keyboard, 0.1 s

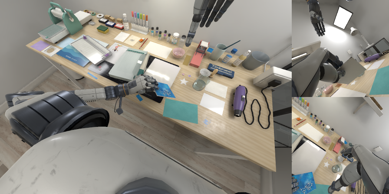R 147 170 312, 0 100 0, 48 0 88, 96, tips 15 -12 123, 21 106 124, 4 106 125, -13 107 122, -28 104 102. L 48 419 266, 83 52 20, -51 85 -12, 0, tips 15 -40 124, 21 -54 126, 4 -53 125, -12 -50 122, -27 -51 109. Camera 1318, 0 89 46, 100 0 0

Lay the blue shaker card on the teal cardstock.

L> d18 f4 s9 e4 thumb -1 1 0
